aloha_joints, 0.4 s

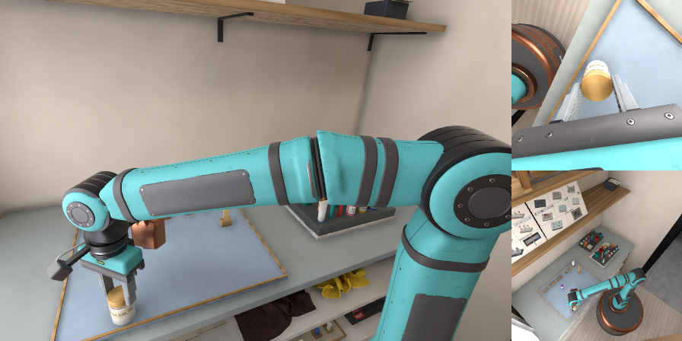R joints -55 -2 109 0 73 100, 381 467 77, 0 0 -100, 70 71 0, 46. Camera -88 405 557, 81 -41 -42, -43 -90 5
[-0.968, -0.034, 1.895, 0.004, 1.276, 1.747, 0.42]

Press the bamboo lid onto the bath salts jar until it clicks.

[-0.971, -0.024, 1.913, -0.006, 1.256, 1.753, 0.33]
